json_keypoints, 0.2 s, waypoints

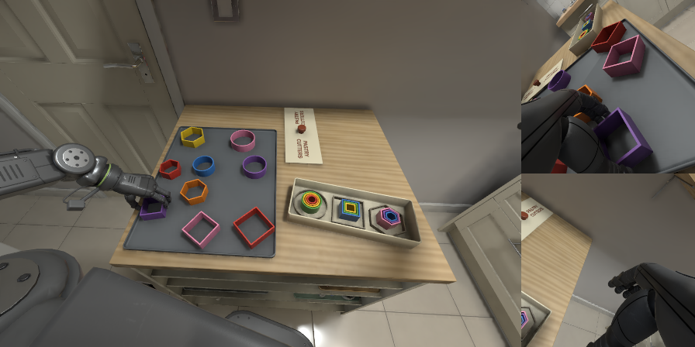R 466 -293 321, 0 0 -100, 100 0 0, 81, tips 13 -10 103, 18 89 104, 3 90 105, -11 90 102, -24 88 86. L 312 398 31, 0 0 -100, -47 88 0, 60, tips 12 -3 104, 20 -75 105, 5 -76 105, -8 -34 55, -18 -33 50. Base. Head 18 51. Camera 124 25 529, 60 20 -77, 32 -95 0
{"right": {"points": [466.6, -293.2, 441.0, 416.0, -293.2, 321.2, 516.6, -293.1, 320.9], "thumb": [12.5, -10.3, 103.3], "index": [17.7, 89.0, 104.3], "middle": [3.3, 89.6, 105.3], "ring": [-10.6, 89.9, 102.2], "little": [-23.7, 87.8, 85.8]}, "left": {"points": [311.8, 397.5, 150.9, 292.9, 433.1, 31.0, 330.3, 362.6, 30.7], "thumb": [12.3, -2.8, 104.4], "index": [19.8, -74.8, 105.2], "middle": [5.4, -75.7, 105.4], "ring": [-7.9, -33.8, 55.4], "little": [-17.9, -33.1, 49.8]}, "base": [0.0, 0.0, 0.000], "head": [0.321, 0.883]}

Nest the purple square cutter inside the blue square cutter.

{"right": {"points": [466.6, -293.2, 441.0, 416.1, -293.1, 321.1, 516.7, -293.1, 320.9]}, "left": {"points": [311.8, 397.5, 150.9, 297.7, 424.1, 31.0, 325.5, 371.7, 30.8], "thumb": [12.3, -7.8, 104.4], "index": [19.8, -69.2, 105.2], "middle": [5.4, -70.5, 105.4], "ring": [-7.9, -34.2, 55.2], "little": [-17.6, -33.1, 49.6]}, "base": [-0.1, -0.1, 0.000]}
